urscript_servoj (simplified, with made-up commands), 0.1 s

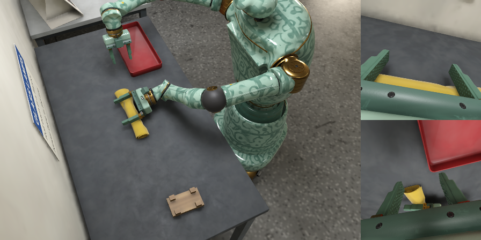R joints 116 35 -94 64 -104 106 -95, 660 -235 105, -1 26 -97, -100 1 1, 65. L joints 108 0 -124 75 34 -80 -37, 746 -6 37, 98 0 -21, -1 -100 -1, 110. Torso joints 169. Base. Camera 833 832 1149, -22 -52 -82, -92 39 0
right: servoj([2.0210, 0.6160, -1.6396, 1.1088, -1.8229, 1.8456, -1.6513])
right: rq_move(105)
left: servoj([1.8807, 0.0048, -2.1615, 1.3099, 0.5951, -1.3986, -0.6513])
left: rq_move(0)
set_torso([0.169])
set_base([0.000, 0.000, 0.0000])

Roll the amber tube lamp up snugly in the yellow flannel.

right: servoj([2.0231, 0.6183, -1.6391, 1.1136, -1.8231, 1.8467, -1.6493])
left: servoj([1.9094, 0.0220, -2.1379, 1.3473, 0.6170, -1.4110, -0.6647])
set_base([0.000, 0.000, 0.0001])
